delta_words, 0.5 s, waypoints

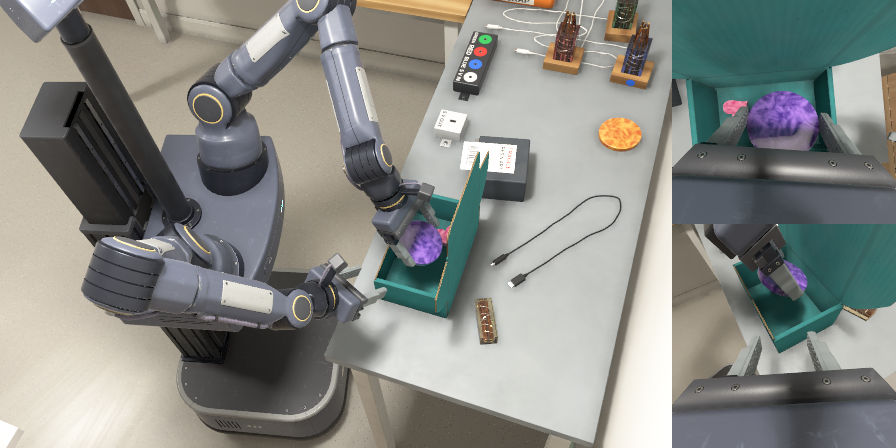R -111 1219 650, 56 64 53, 69 0 -73, 59. L -4 1228 739, 37 90 -23, -53 0 -85, 90. Base. Camera 2178, -12 83 54, 99 14 0

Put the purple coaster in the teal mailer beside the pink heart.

R right 0 L right 9 down 51 near 5 close 10 B500500500
